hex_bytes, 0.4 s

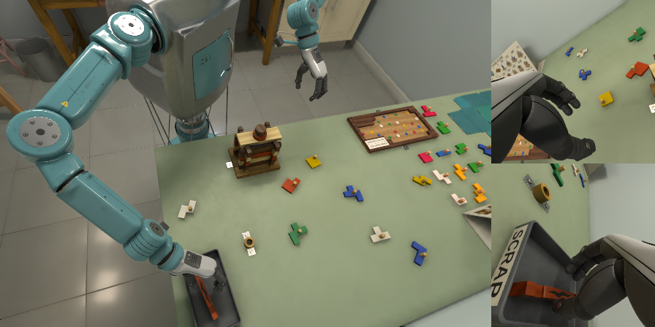R -38 716 57, 12 89 -44, 99 -14 -1, 40, tips 16 19 125, 24 74 125, 7 74 125. L 253 531 623, 0 100 0, -69 0 73, 49, tips 15 -15 124, 24 -79 125, 6 -79 126. Base. Camera 761, 8 85 52, 100 -10 0

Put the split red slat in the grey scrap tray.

6D37AB47A80080080094C8008008008008008008008008008008008008008008007B8800800800800800800800800800800800800
